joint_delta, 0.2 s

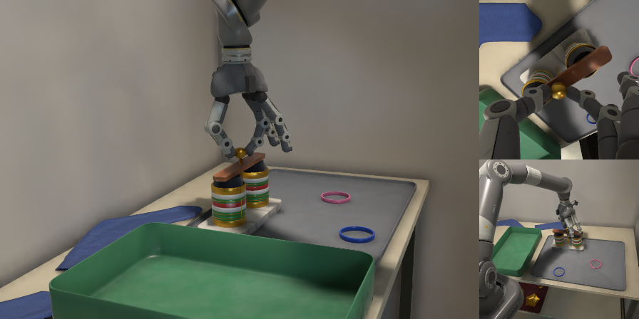R joints -23 51 -37 81 13 69 76, 701 -2 168, -1 -1 -100, -43 -90 1, 23, tips 0 -25 175, 30 98 176, 0 21 177, -30 94 176. Torso joints 774. Camera -20 888 433, 61 -75 -25, -78 -63 -2

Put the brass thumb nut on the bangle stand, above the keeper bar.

R501505503504507489501486t500507498i500500500m500490497r500500500
